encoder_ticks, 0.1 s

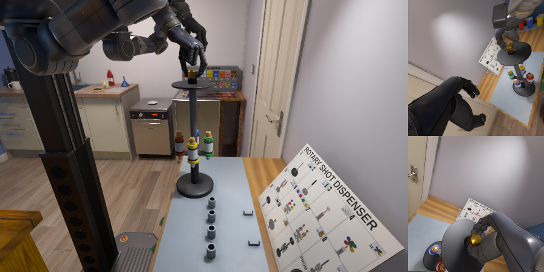R joints 18 111 -75 107 79 -109 103, 421 -33 474, 0 0 -100, 95 -30 0, 23, tips 16 28 124, 24 66 125, 7 67 125, -10 42 56, -22 42 51. L joints 67 96 -48 108 103 -91 13, 410 218 532, 0 0 -100, -82 57 0, 44, tips 15 -17 124, 23 -76 125, 7 -76 125, -10 -40 66, -22 -39 60. Torso joints 785. Base. Camera 485 -734 565, -3 91 -42, 100 4 0
2248,3315,1200,3263,2941,810,3216,23,16,28,124,24,66,125,7,67,125,-10,42,56,-22,42,51,2816,3146,1505,3278,3223,1013,2194,44,15,-17,124,23,-76,125,7,-76,125,-10,-40,66,-22,-39,60,785,0,0,2048

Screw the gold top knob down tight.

2242,3317,1197,3256,2945,798,3235,8,14,34,122,24,63,124,6,63,124,-10,43,56,-21,41,52,2815,3148,1506,3279,3223,1014,2197,44,15,-17,124,23,-76,125,7,-76,125,-10,-40,66,-21,-39,60,785,0,0,2048
